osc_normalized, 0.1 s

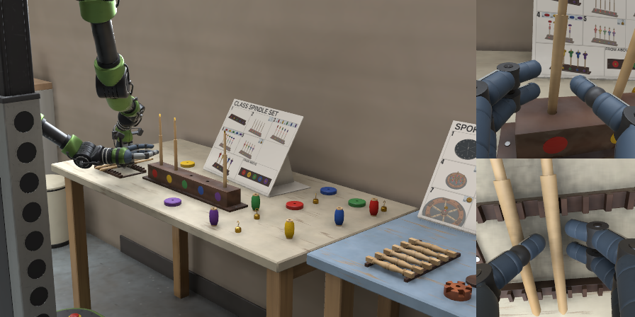R 453 192 26, 0 0 -100, -7 -100 1, 18, tips 0 -18 145, 12 17 147, -12 17 147. L 424 -20 118, 96 -29 1, -29 -96 0, 26, tips 0 22 146, 12 -21 147, -12 -21 147. Base. Camera -1058 -1914 740, 69 68 -26, 70 -71 0

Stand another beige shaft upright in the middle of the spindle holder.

[0.000, 0.000, 0.000, 0.000, 0.000, 0.000, 0.72, 0.000, 0.000, 0.000, 0.000, 0.000, 0.000, 0.000, 0.000, 0.000, 0.000, 0.000, 0.000, 0.000, 0.000, 0.000, 0.59, 0.000, 0.000, 0.000, 0.000, 0.000, 0.000, 0.000, 0.000, 0.000, 0.000, 0.000, 0.000]
